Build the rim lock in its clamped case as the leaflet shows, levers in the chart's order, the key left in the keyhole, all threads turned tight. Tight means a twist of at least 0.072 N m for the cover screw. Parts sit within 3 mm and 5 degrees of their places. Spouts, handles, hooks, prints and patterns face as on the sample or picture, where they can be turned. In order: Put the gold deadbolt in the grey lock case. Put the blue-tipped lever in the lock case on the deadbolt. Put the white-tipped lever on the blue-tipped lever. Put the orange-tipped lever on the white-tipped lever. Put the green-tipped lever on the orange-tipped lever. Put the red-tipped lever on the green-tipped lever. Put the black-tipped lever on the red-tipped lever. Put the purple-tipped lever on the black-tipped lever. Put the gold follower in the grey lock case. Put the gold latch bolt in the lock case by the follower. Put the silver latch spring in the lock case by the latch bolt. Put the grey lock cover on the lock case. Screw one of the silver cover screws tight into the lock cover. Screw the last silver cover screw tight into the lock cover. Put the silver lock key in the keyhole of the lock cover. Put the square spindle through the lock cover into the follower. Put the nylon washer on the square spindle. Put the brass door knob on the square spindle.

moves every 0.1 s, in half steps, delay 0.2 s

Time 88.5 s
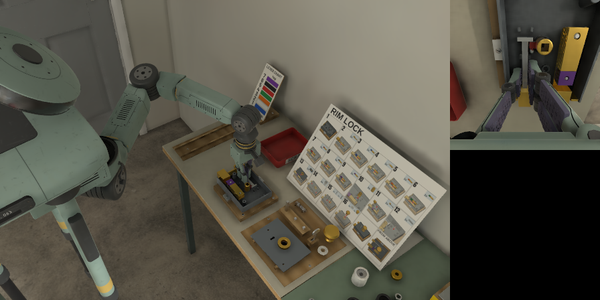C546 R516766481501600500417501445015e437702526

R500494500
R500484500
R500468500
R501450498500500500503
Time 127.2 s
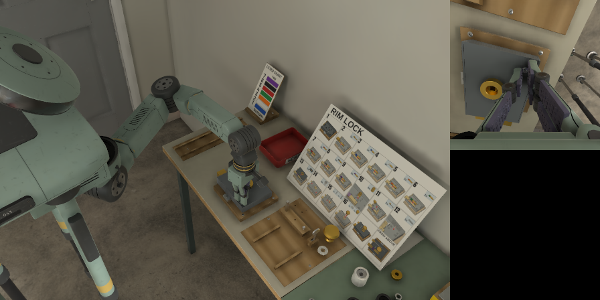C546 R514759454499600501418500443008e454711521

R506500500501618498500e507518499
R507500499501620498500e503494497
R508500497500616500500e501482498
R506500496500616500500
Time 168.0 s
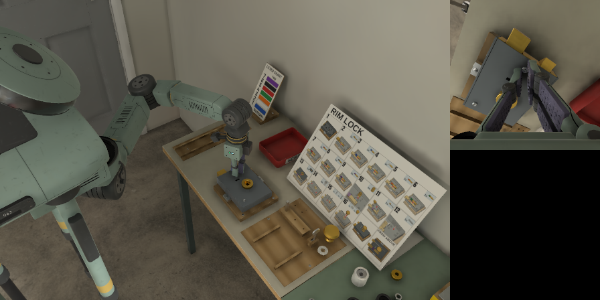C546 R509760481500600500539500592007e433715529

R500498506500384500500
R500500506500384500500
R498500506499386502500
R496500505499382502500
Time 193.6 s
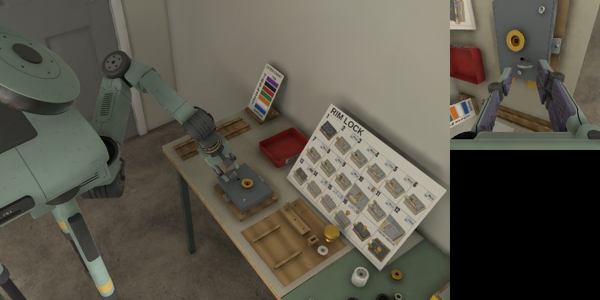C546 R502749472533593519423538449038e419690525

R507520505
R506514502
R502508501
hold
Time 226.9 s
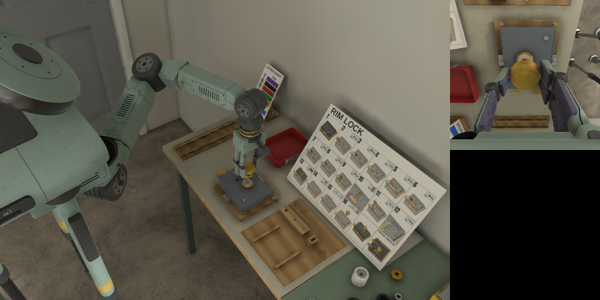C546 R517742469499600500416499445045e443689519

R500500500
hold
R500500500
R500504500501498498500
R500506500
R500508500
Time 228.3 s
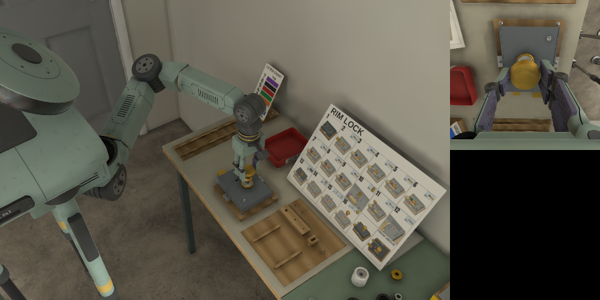C546 R517745469500600500417501444045e443690520

R500520500
R500520500
R500520500
R500518500
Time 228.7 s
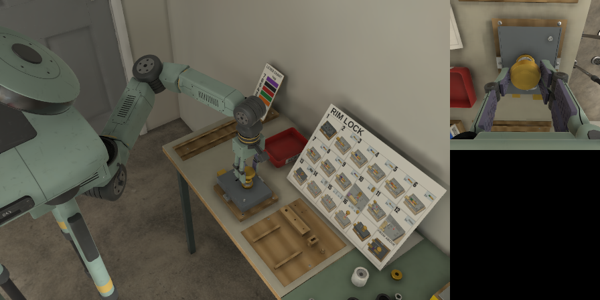C546 R517748469500600500417501444045e443691520

R500518500
R500520500
R500520500
R500520500
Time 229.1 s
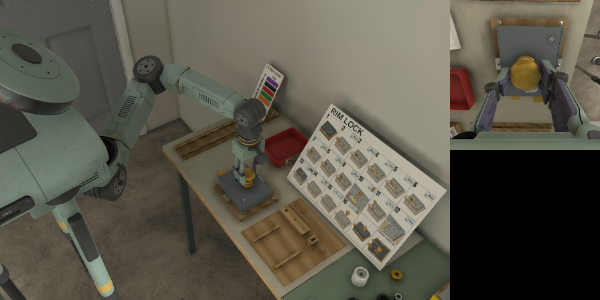C546 R517750469500600500417500444045e443692521

R500524500
hold
hold
R502502501
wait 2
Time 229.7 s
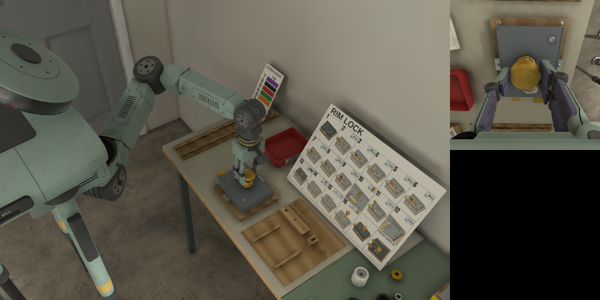C546 R517750469500600500417500444045e443692521

hold
R500500500
hold
hold
hold
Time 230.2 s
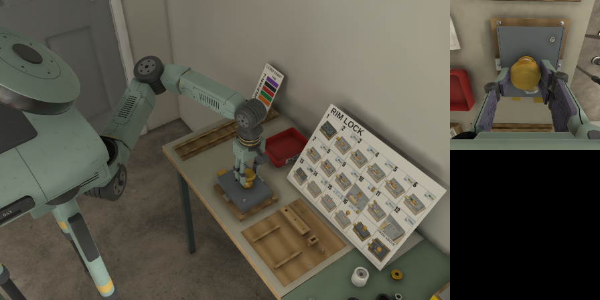C546 R518750469500600500417500444045e443692521

hold
R500500500500500500511
hold
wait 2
R500502500
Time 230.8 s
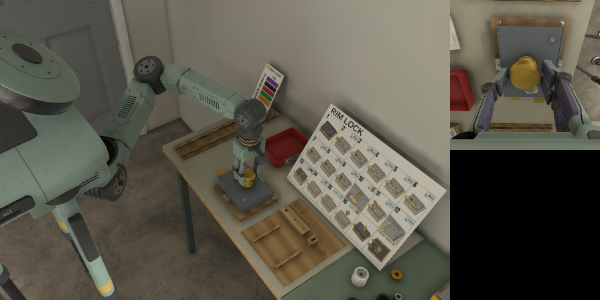C546 R518750469500600500417500444056e443692521

R498504499
R498488499
R498456499
R490432498
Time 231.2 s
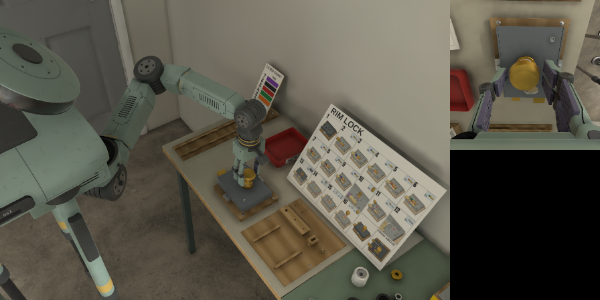C546 R517749469500600500417500444056e443692521

R475424498
R458428496
R447440493
R446450495
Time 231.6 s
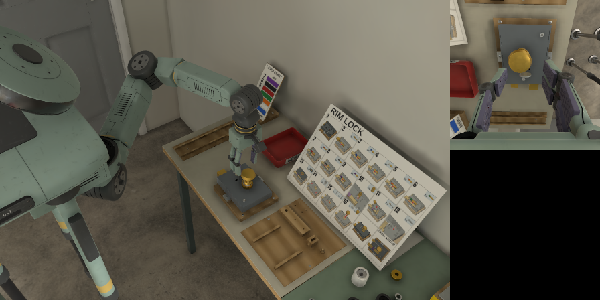C546 R512734469500600500417500444056e438685519

R454460496
R467472497
R479484498
R490492498
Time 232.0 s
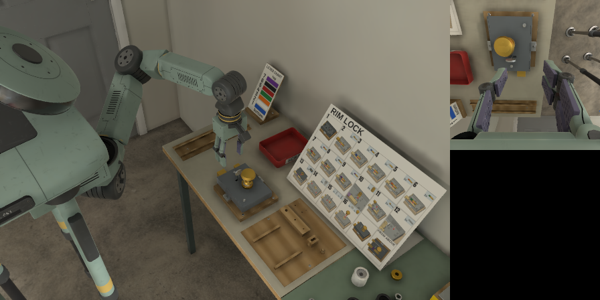C546 R502724467501600500417501444056e430681520

R496496500
hold
R500500500
hold
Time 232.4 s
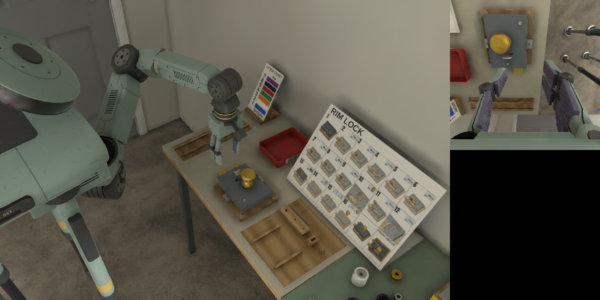C546 R501723467500600500417500444056e429681520

hold
hold
hold
hold
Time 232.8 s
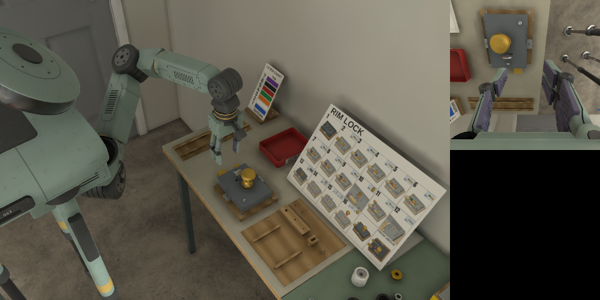C546 R501723467500600500417500444056e429681520

hold
hold
hold
hold
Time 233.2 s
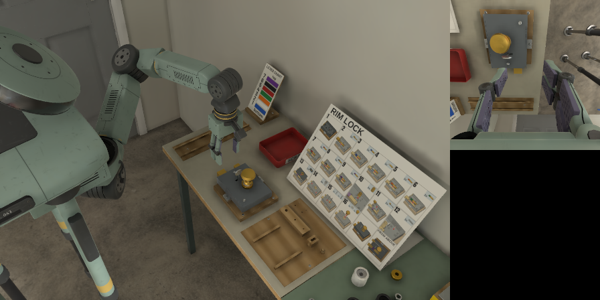C546 R501723467500600500417500444056e429681520

done
